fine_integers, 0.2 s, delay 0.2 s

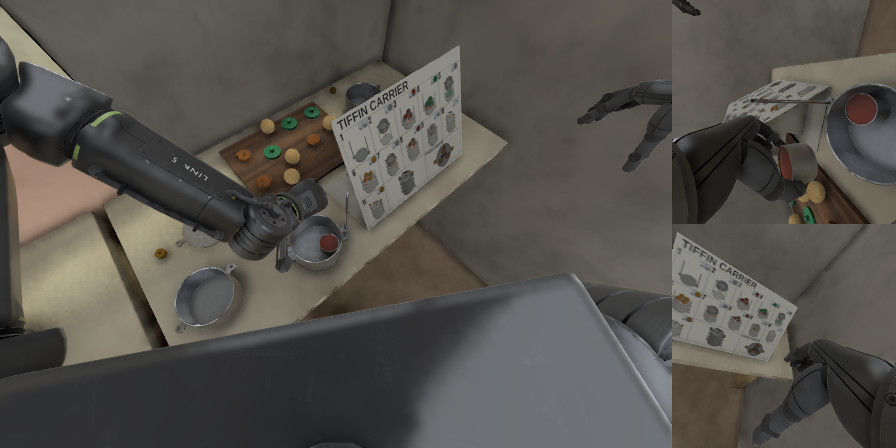R 322 -467 336, 0 0 -100, 100 0 0, 81, tips 13 -11 103, 18 89 104, 3 90 105, -11 90 102, -24 88 86. L 407 2 159, 60 19 -77, -30 96 0, 29, tips 13 -10 105, 13 -67 105, 5 -37 54, -9 -35 48, -18 -34 44. Base. Camera 115 -13 611, 45 -8 -89, -17 -98 0
32236,-46699,33581,-22187,-22191,16,8060,1263,-1051,10324,1775,8899,10427,330,8962,10528,-1055,8990,10218,-2365,8785,8576,40685,218,15926,-3675,24339,1306,2920,1257,-997,10458,1303,-6679,10519,512,-3675,5444,-854,-3501,4849,-1797,-3417,4429,0,0,0

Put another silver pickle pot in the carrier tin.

32170,-46671,33617,-22200,-22203,6,8060,1263,-1051,10325,1776,8898,10428,330,8961,10529,-1056,8989,10218,-2366,8784,8576,39329,-180,10496,-3676,24351,1288,1474,1353,-1795,10343,1357,-5887,10445,510,-3677,5436,-829,-3481,4879,-1739,-3364,4454,2,-1,-1
